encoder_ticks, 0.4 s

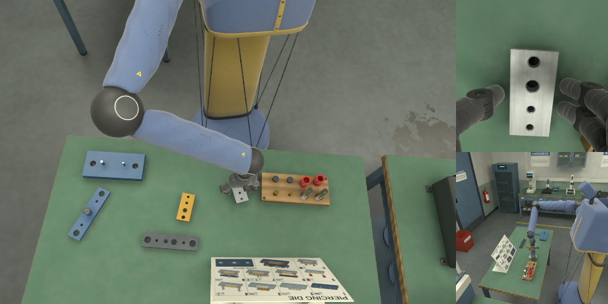R joints 86 27 -126 105 -54 -13 69, 630 -121 21, -1 0 -100, -12 99 0, 65, tips 0 -45 176, 15 42 178, -15 42 177. Torso joints 937. Base. Camera 1015 -320 1323, -39 13 -91, 15 99 7
3023,2354,614,3248,1434,1899,2828,65,0,-45,176,15,42,178,-15,42,177,937,0,0,2048

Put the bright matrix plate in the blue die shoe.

3021,2351,613,3244,1433,1899,2829,56,0,-40,176,15,37,178,-15,38,178,937,0,0,2048
